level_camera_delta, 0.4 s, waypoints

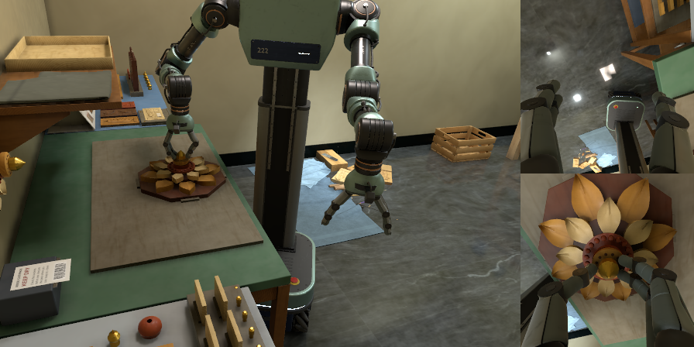R -239 606 1267, -1 100 -1, -100 -1 -6, 29, tips 0 -23 145, 12 24 147, -12 21 147. L 266 559 823, 0 100 0, -99 0 13, 126, tips 0 75 145, 12 -74 147, -12 -74 147. Base. Camera 720, 2 47 88, 100 -5 0

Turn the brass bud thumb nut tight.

R499500501501394500501t500499500i500500500m500501500 L500500500 B500500500
